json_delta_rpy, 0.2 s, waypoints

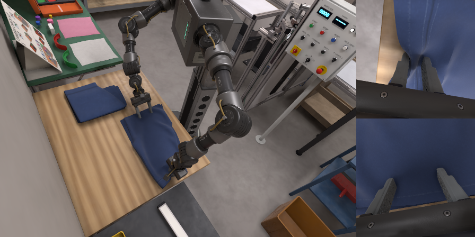R 332 209 20, -23 53 -81, 93 38 -2, 70. L 251 606 16, 5 -13 -99, 38 -92 14, 21. Base. Camera 502 978 1048, -28 -54 -79, -95 24 18

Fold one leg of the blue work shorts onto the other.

{"right": {"position": {"x": 1.6, "y": -1.4, "z": -2.2}, "rotation": {"roll": -0.5, "pitch": 0.1, "yaw": -0.2}}, "left": {"position": {"x": 0.5, "y": -1.6, "z": -2.2}, "rotation": {"roll": -0.2, "pitch": -0.1, "yaw": 0.0}, "grip": 0.18}}
